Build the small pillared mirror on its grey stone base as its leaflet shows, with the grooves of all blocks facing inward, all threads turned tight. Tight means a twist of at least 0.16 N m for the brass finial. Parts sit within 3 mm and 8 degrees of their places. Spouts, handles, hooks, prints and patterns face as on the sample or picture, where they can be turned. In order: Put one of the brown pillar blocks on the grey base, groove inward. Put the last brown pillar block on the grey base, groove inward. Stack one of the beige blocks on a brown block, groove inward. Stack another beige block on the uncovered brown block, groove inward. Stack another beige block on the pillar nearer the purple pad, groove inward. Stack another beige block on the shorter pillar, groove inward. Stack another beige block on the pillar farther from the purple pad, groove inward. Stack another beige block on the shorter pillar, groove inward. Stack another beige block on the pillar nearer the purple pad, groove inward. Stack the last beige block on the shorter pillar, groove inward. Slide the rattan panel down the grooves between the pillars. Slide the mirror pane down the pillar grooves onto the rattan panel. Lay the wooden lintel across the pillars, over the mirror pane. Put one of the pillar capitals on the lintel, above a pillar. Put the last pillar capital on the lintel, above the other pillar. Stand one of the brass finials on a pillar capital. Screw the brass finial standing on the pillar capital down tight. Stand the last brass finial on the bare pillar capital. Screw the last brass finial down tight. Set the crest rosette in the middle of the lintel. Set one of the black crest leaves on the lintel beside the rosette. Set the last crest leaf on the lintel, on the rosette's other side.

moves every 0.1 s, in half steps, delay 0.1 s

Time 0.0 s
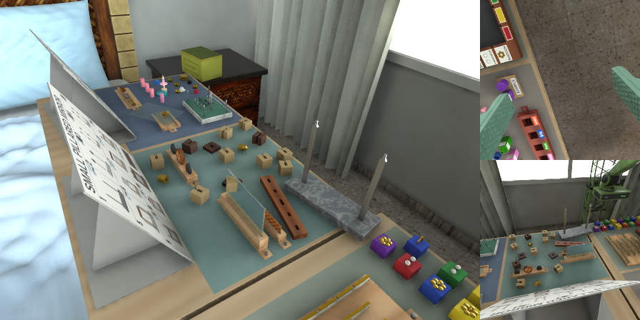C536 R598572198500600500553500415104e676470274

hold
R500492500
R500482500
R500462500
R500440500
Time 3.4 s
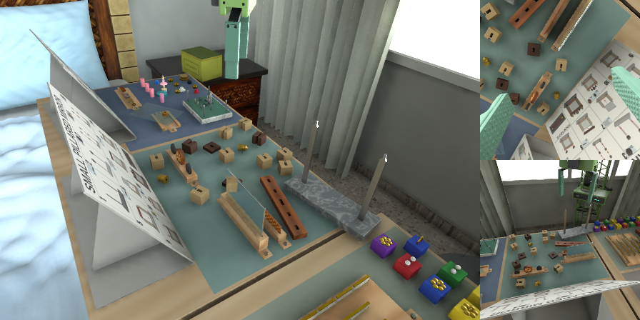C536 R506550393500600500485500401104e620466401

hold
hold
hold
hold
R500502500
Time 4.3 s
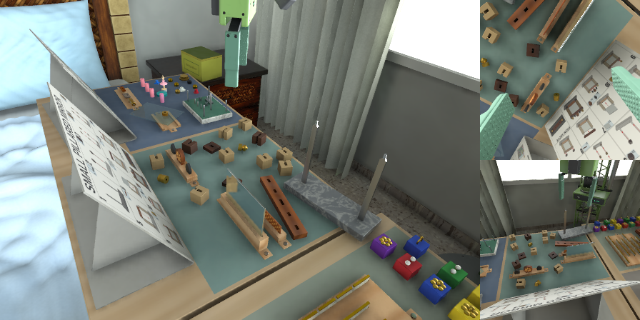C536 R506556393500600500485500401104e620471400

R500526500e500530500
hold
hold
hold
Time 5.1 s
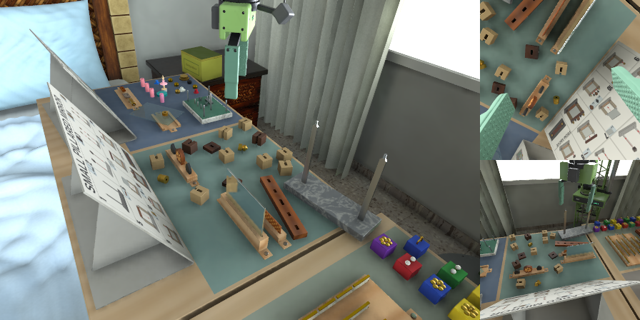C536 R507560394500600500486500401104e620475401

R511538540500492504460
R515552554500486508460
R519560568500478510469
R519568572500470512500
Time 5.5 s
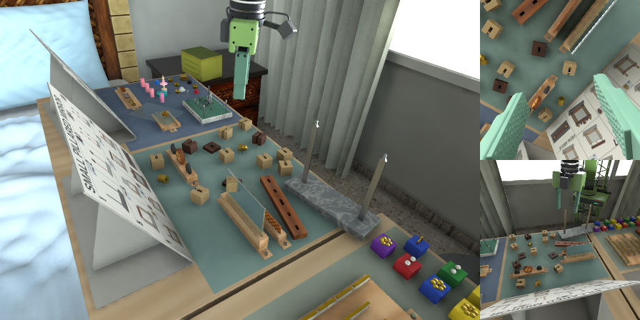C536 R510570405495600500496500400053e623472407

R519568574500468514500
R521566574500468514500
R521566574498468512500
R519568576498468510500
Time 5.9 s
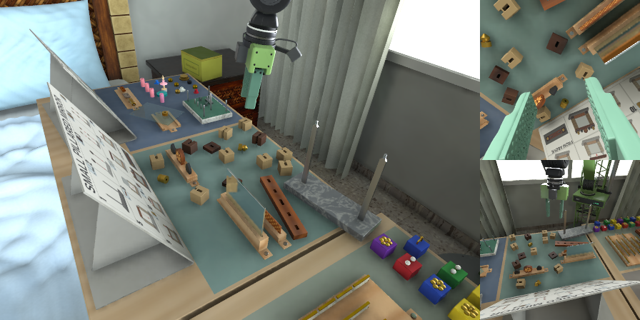C536 R514586421486599497521500402050e626470416

R519566574498468512500
R521566572496468512500
R521562570494468512500
R517558568494470510500
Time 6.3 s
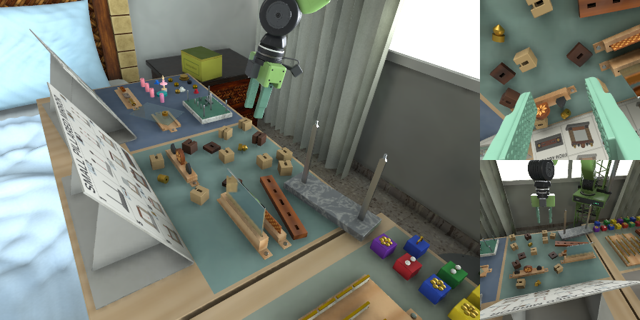C536 R518598435479597490541500409050e625471425

R517554562494472510500
R517552560494474510500
R517550558494474510500
R517550558492474510500
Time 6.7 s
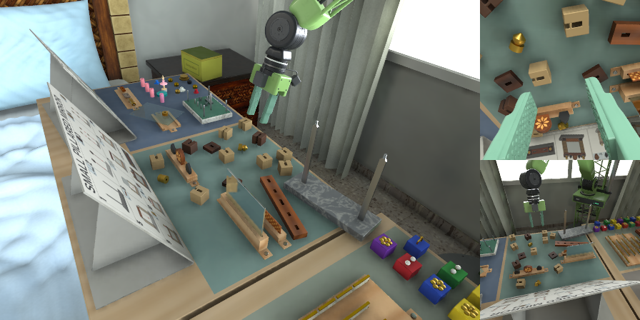C536 R522612450474595480562500421050e623476440

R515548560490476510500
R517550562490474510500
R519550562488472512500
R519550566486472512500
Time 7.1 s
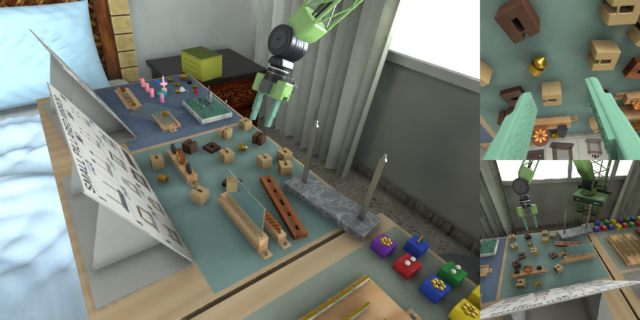C536 R526623464472590467576500435050e620484455

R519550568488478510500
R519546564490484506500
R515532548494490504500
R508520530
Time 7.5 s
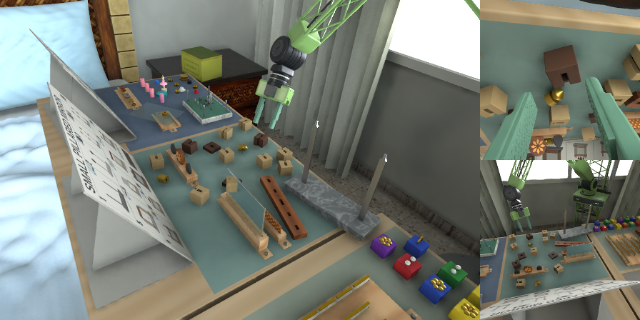C536 R530632476472586457584500445050e618491467

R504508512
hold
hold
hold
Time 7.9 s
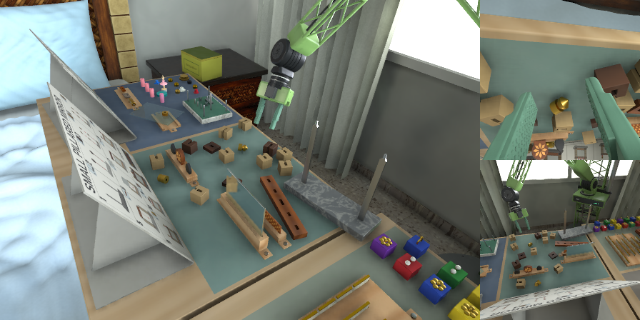C536 R530633479472586457584500446050e617494471

R506496494500500500493
R514494484
R526488468
R531488456
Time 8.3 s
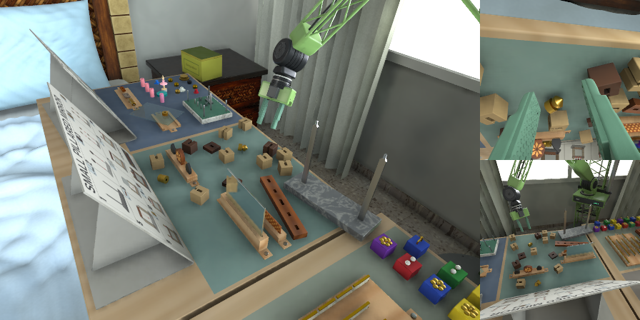C536 R533632475472586457584500446043e619491468

R533490446
R529502446
R517510460
R506512480
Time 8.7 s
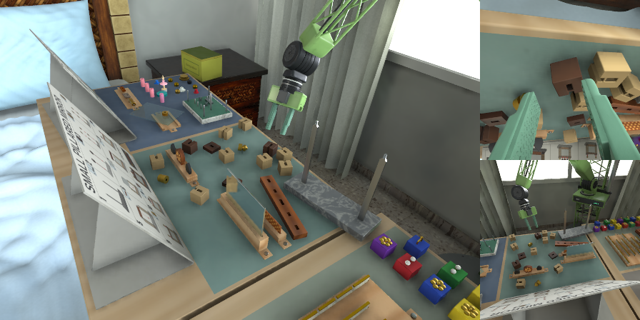C536 R539632465472586457584500446043e621486463

R498510492
hold
hold
hold
R498508496
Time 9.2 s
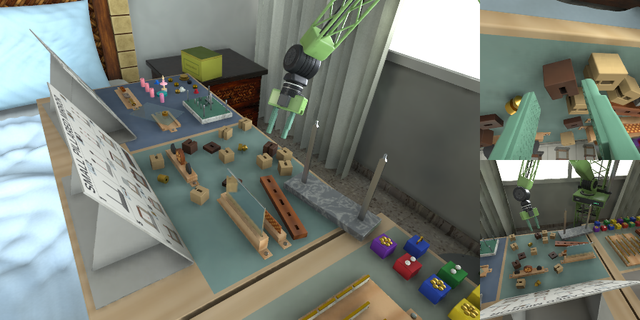C536 R539633464472586457584500446043e620487462

R494516490
R490528486
R488534484
R490534484
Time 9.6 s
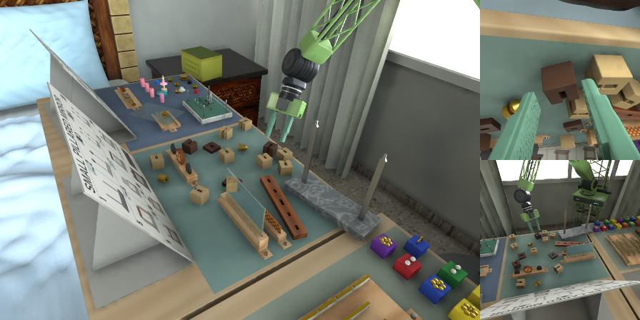C536 R538638461472586457584500446043e616490461

R492528486
R494520490
R494516492
hold
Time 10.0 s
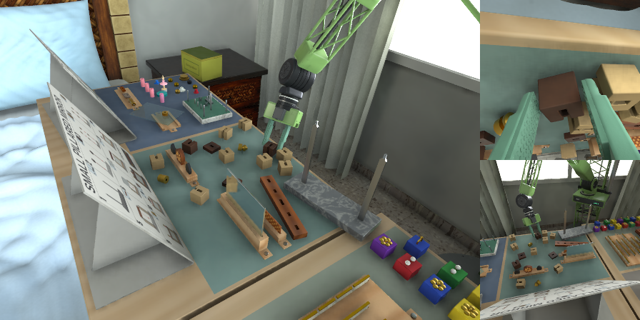C536 R536643459472586457584500446043e613494461

R500502498
hold
hold
R500500500500500500460
R500500500500500500460
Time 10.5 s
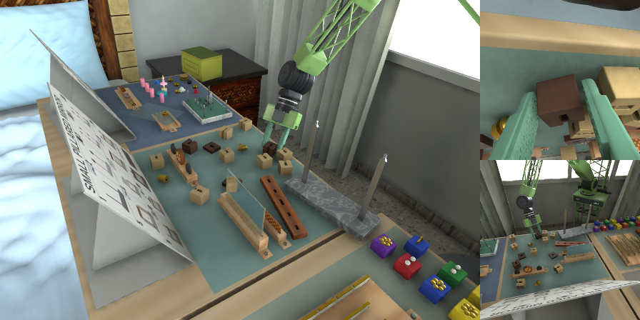C536 R536644458472586457584500446043e613494461

R500500500500500500460
R500500500500500500464
hold
hold
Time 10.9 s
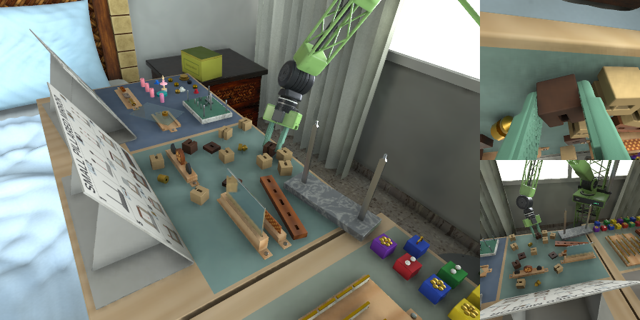C536 R536644458472586457584500446035e613494461

hold
hold
R500486500
R500470500500498500500
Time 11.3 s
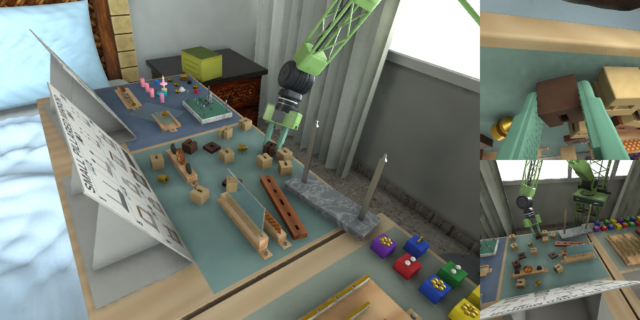C536 R536643458472586457584500446034e613493460

R502446498
R504428492502494498500
R512416478506474496500
R520416464510456496500
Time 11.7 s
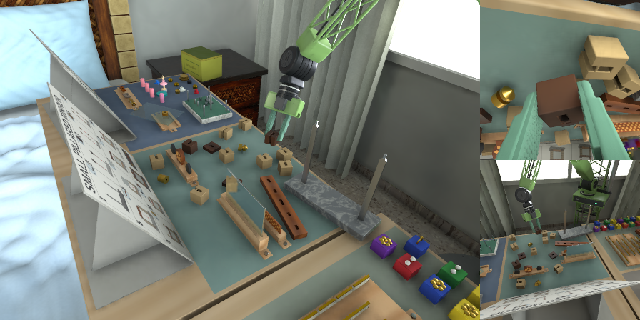C536 R536631457475586457587500450034e618487458

R525420454512446496500
R525420448510442496500
R525424446506440498500
R529424444504440498500
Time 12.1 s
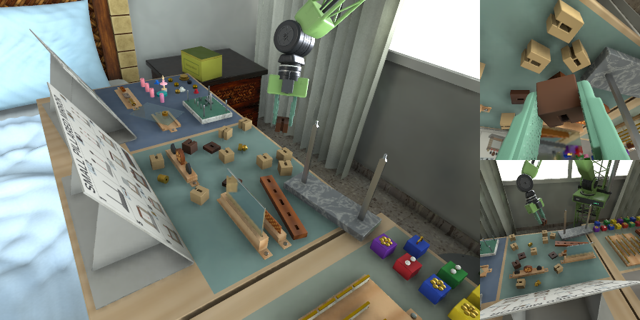C536 R542611445497591458600501495034e625475445

R529426442500440498500
R529428438496440498500
R531432436492442498500
R533436434490442496500
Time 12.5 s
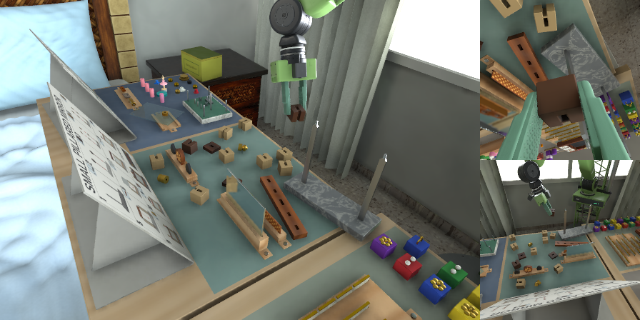C536 R548596433515590459594500534034e628471438

R533450432490448492500
R531462434490458492500
R525478448492474494500
R516492466496490496500
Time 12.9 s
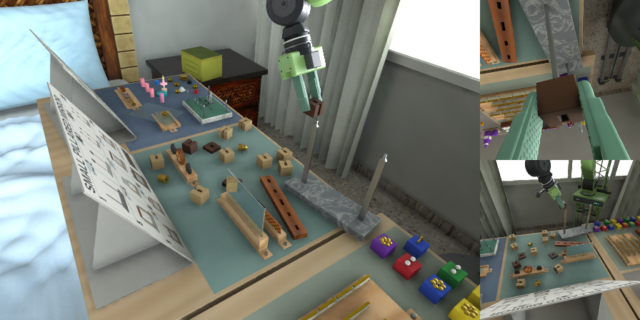C536 R556586418533586462575500566034e630467426

R508500484
hold
hold
hold
hold
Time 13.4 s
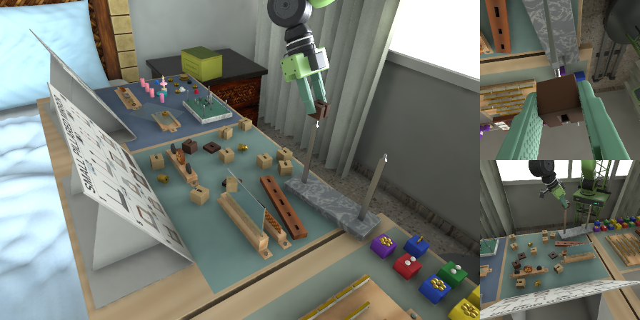C536 R557586416534586462575500566034e630467425

R500504500
R500510500500498500500
R500512500
R500510500
R500510500
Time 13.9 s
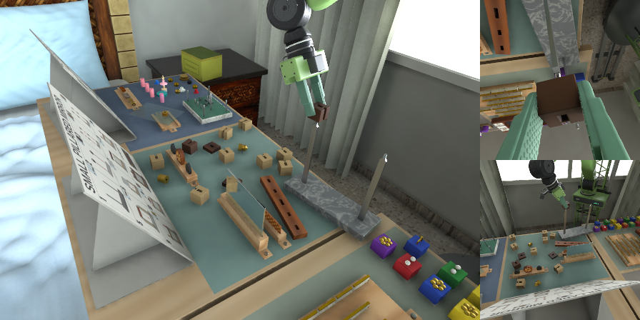C536 R557588416535586462574500567034e629468425

R500512500
R500508500
R500502500
hold
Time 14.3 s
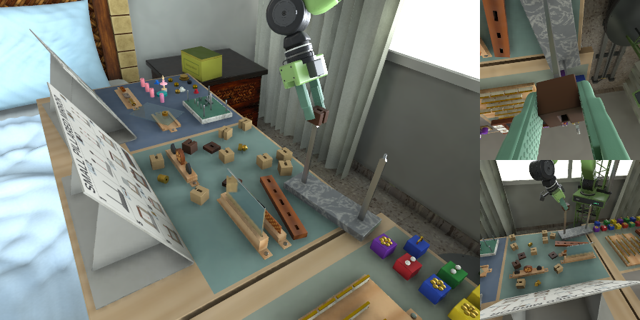C536 R557590416535586462574500567034e628469426

hold
R500510500
R500520500
R498530500
R500538500
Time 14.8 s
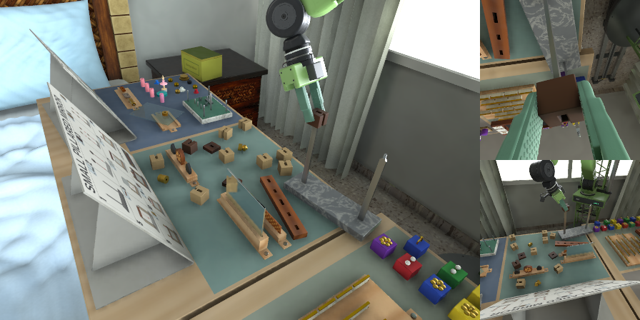C536 R557592416535586462574500567034e627470426

R500554500
R500568500
R498574500
R498576500
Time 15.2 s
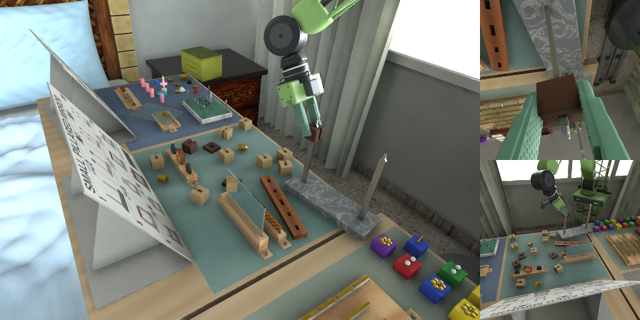C536 R557606416535586462574500567034e620476427

R500574500500500502500
R500576500
R500574500
R500574500
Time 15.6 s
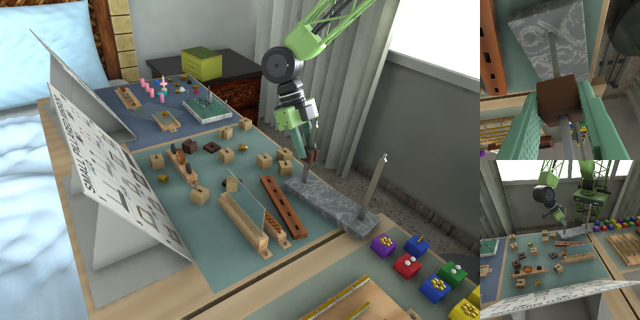C536 R557622416534586462574500567034e612485428

R500568500
R500560500
R500540500
R500522500
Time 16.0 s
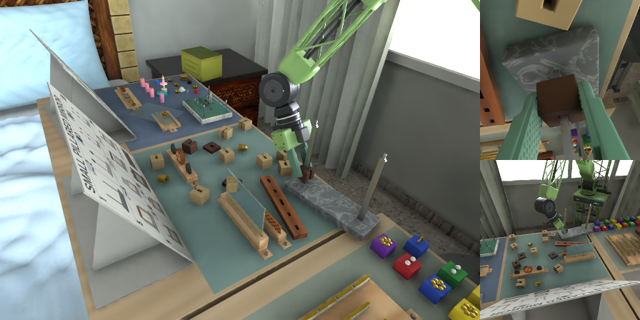C536 R557637416535586462574500567034e605492429

R500508500
hold
hold
R500500500500500500514
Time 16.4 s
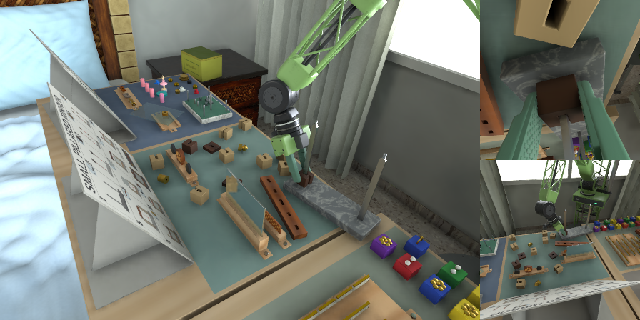C536 R557638416534586462574500567034e605493429

hold
hold
hold
hold
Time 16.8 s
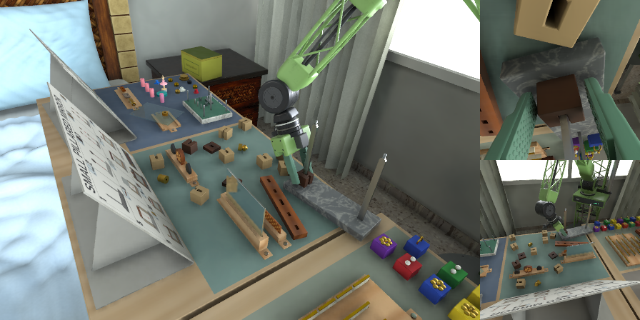C536 R557638416534586462574500567049e605493429

hold
R496490506
R492478510
R486464516
R480452520
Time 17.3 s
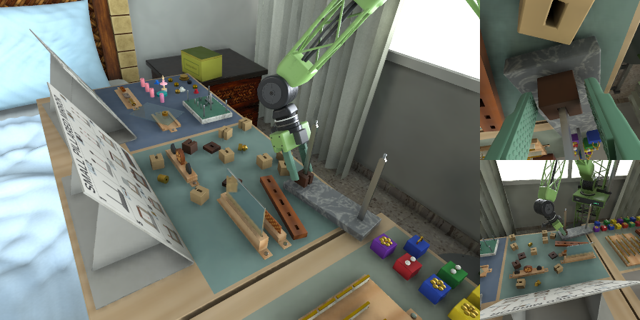C536 R555634418534586462574500567049e606491430

R480434522506500506500
R482422520514500512500
R488410516518500518500
R488406514522500520500
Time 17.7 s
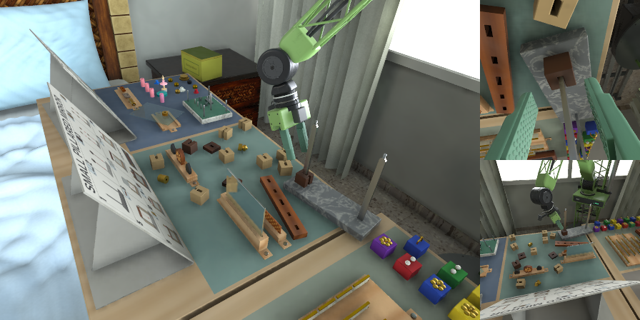C536 R551617422527591469574501567049e616480428

R492402510524500520500
R490404508524500522500
R492404508524500522500
R492402510524500522500
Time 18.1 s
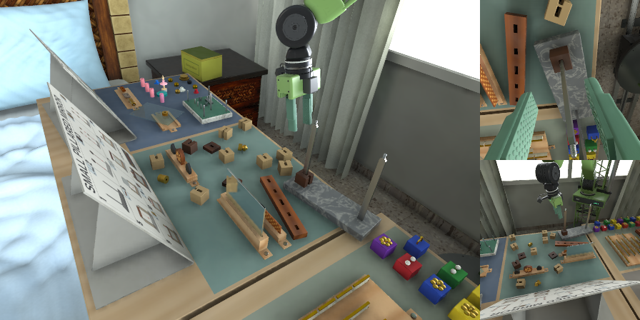C536 R549596425512598487574500567049e633464421

R492408508520500518500
R494420506516500514500
R496444504510500510500
R498466502
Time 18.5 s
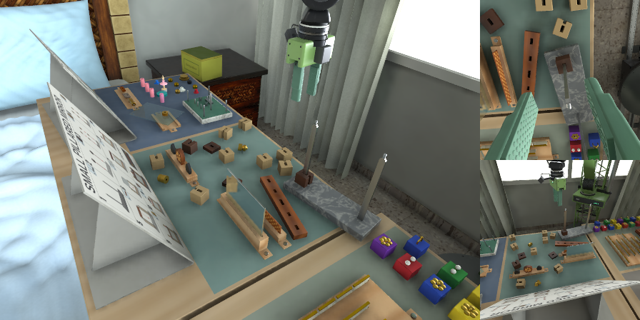C536 R548580426501600498574500567049e644456418

R498484502502500500500
R500496500
hold
hold
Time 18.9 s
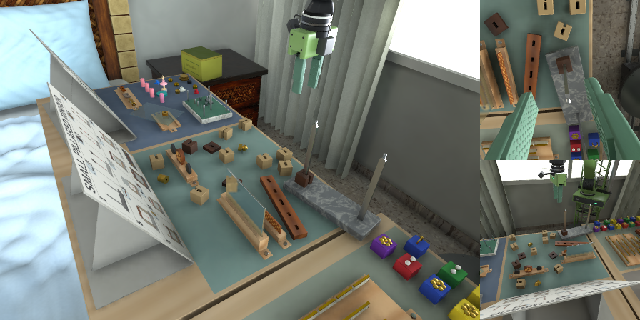C536 R548576426500600500574500567049e647454417

B501500501
B506493509
B515482522
B525471536
B530462545
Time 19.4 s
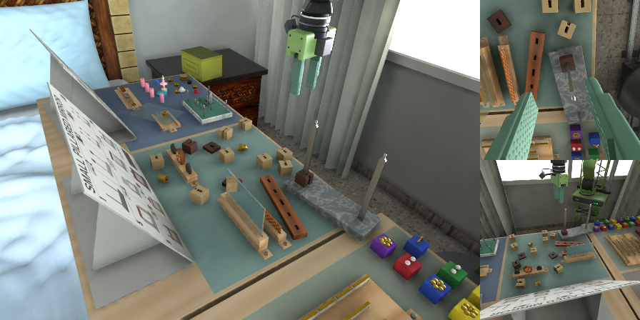C536 R543576422500600500571500570049e641454418

B531459548
B527463543
B518472532
B509485517
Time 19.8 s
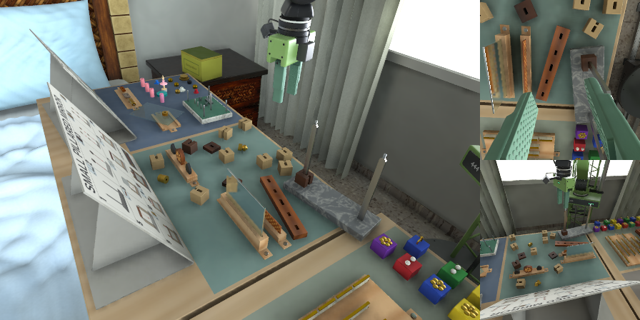C536 R532577412500600500561500579049e631454421

hold
hold
hold
hold
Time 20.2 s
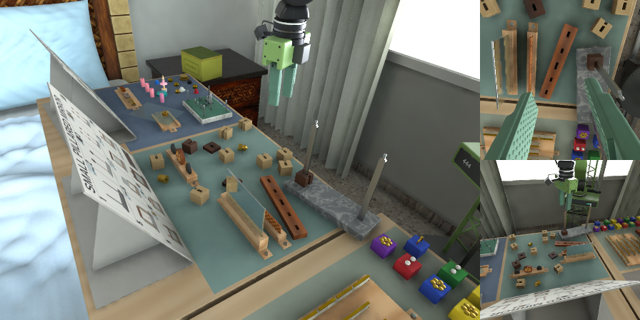C536 R532576410500600500560500580049e631454421

hold
hold
R492510506500504500500
R482520514500510500500
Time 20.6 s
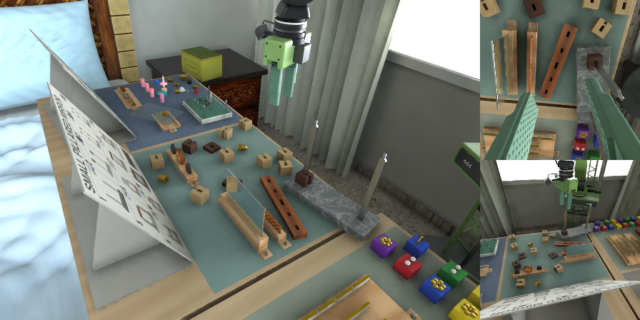C536 R531577411500600500561500579049e630455421

R472530522502526502500
R470532528504544504500
R472532526504556504500
R474528522502560502500
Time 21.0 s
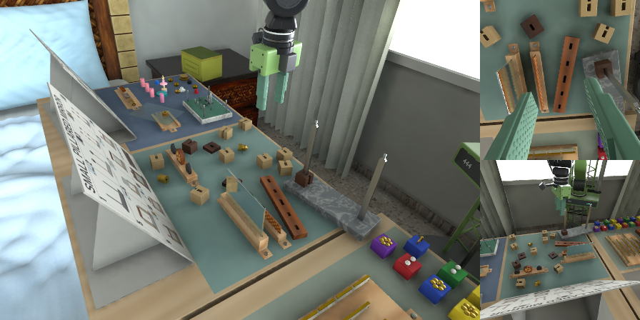C536 R526583416499600502578500562049e625458422

R476524520502560502500
R476526520502562500500
R476526518502562500500
R476524520500560500500
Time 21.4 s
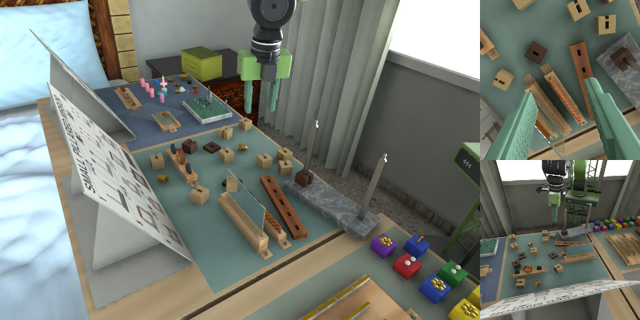C536 R520590421500600504599500514049e617464424

R478524520500560500500
R478526520500562500500
R478526518498562502500
R476526520498560502500
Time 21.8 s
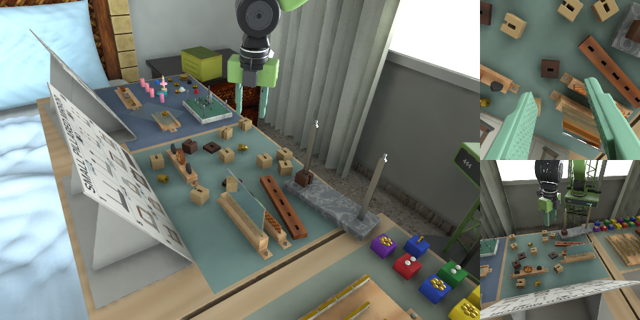C536 R515595425501600503595500468049e611468427

R476522520498560502500
R476526520498560502500
R476526520498560502500
R476524520498562502500
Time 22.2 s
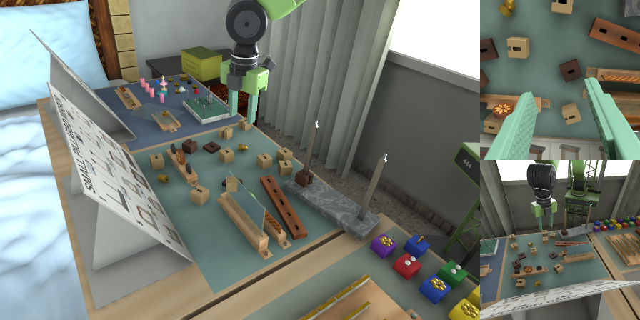C536 R509601430501600501570500429049e605473430

R476524520498562502500
R476526520500560500500
R476524518500560500500
R476524518500562502500
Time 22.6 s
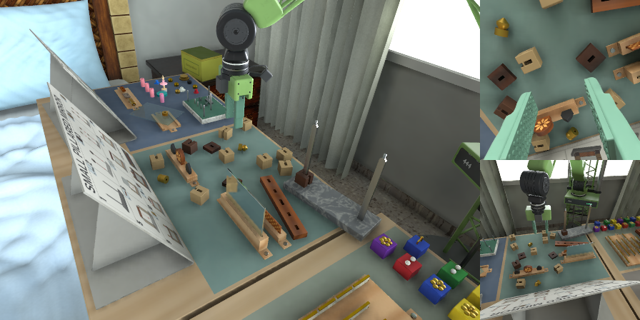C536 R504606434500600500530500405049e600478433

R478524520500562500500
R478524520500560498500
R476524522500560498500
R476524522500560498500
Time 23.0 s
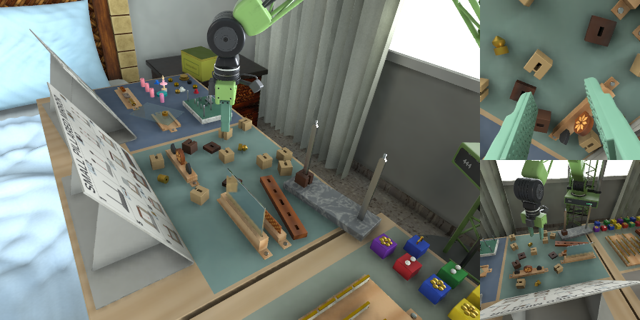C536 R499611439501600500484500401049e595484435

R476524520500562498500
R476526518498562496500
R476524518496560494500
R476522520496560494500
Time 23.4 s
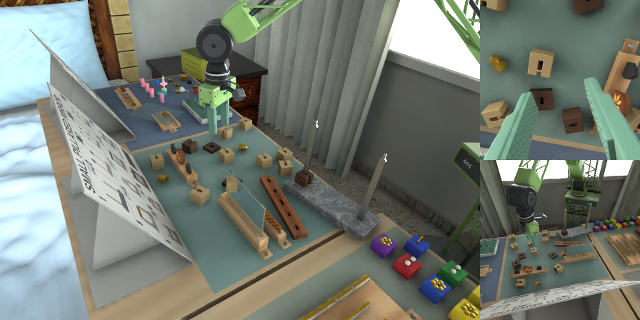C536 R494617443504600497441500420049e589491439

R476524520494560494500
R476524520492560494500
R476524518488560494500
R476520518486558494500
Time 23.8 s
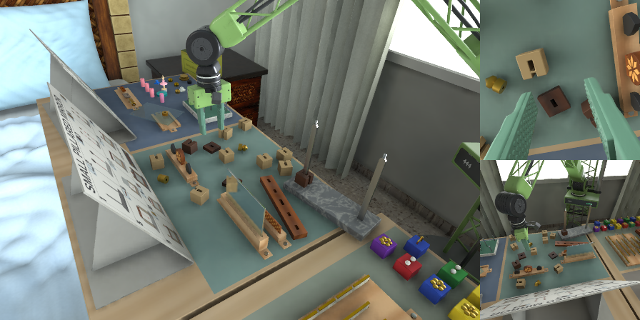C536 R489622447506599488411500455049e583499445

R478522520486558494500
R476522516484558496500
R476520518480558498500
R474520518478556500500
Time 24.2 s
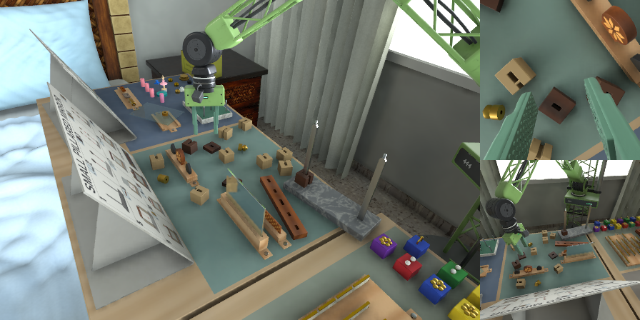C536 R483627451501597474400500498049e580504453

R474520518476556504500
R474520518476556506500
R470524524476552508500
R464526526478544510500
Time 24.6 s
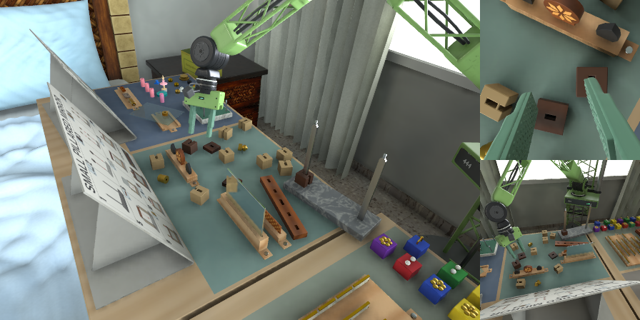C536 R477631456483590460408500539049e580507461

R468524524486530508500
R476516520494514504500
R488508510498504502500
hold
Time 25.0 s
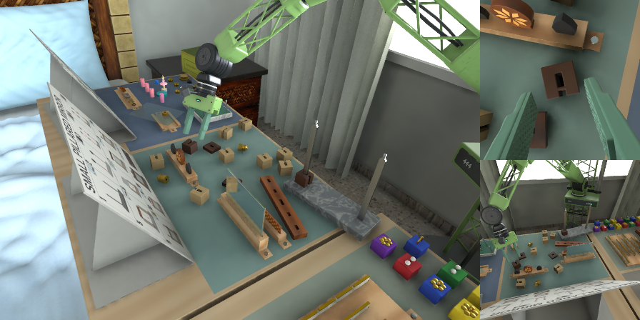C536 R472635460474587457415500552049e578511465

hold
hold
R496510494
R494520490
